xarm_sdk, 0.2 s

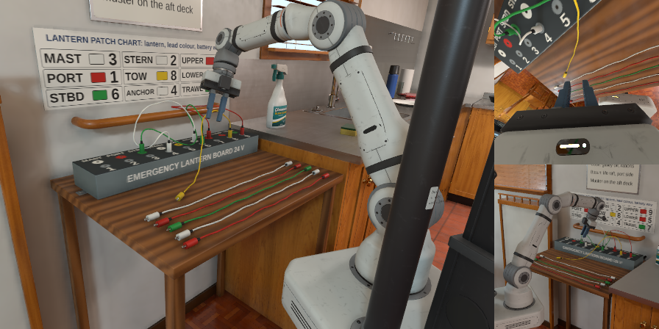R 554 263 197, -28 27 -92, -5 -96 -27, 22. Base. Camera -376 521 392, 87 -35 -33, -35 -93 6
arm.set_servo_cartesian([553.7, 263.1, 197.4, -163.8, 16.5, 1.8])
arm.set_gripper_position(173)
base.move(0.0, 0.0, 0.0)

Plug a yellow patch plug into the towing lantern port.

arm.set_servo_cartesian([525.0, 299.3, 192.6, -164.7, 24.4, -3.6])
base.move(0.2, 0.0, 0.0)
